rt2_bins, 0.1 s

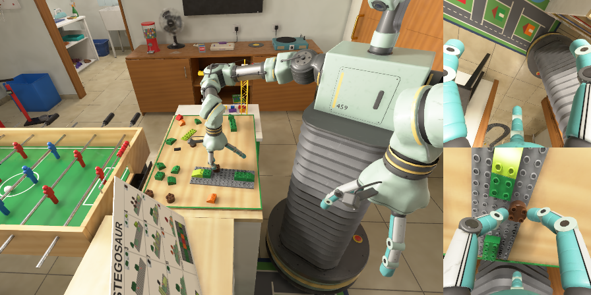R 367 -392 63, 0 0 -100, -96 -26 -1, 90, tips 0 -22 150, 21 12 149, -98 56 127. L 530 137 305, 0 0 -100, 0 -100 0, 142, tips 0 82 147, 71 -41 147, -71 -41 147. Base. Camera 894 92 708, -59 -51 -62, -62 78 -5

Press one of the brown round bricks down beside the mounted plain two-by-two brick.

0 128 128 128 128 128 128 120 128 128 128 125 126 127 128 128 128 128 128 128 128 128 128 0 128 128 128 128 128 128 128 128 128 128 128 128
